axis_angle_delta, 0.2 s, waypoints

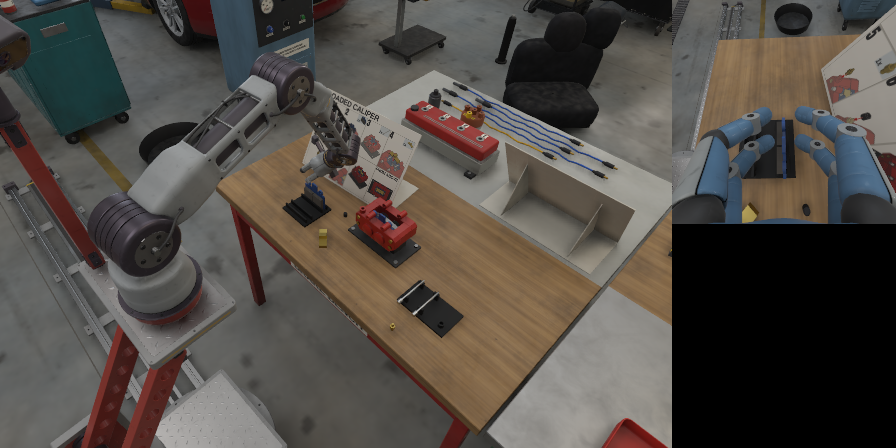R 731 219 142, 2 65 -76, 100 -4 -1, 25, tips 18 -20 147, 18 20 147, -18 20 147, -18 -20 147. Base. Camera -18 -668 1149, 47 48 -74, 71 -70 -1

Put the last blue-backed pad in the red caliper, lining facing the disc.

position: -0.1 -0.1 -3.5; middle: 0.0 0.0 0.0; ring: 0.0 0.1 0.0
base: 0.0 0.0 0.0
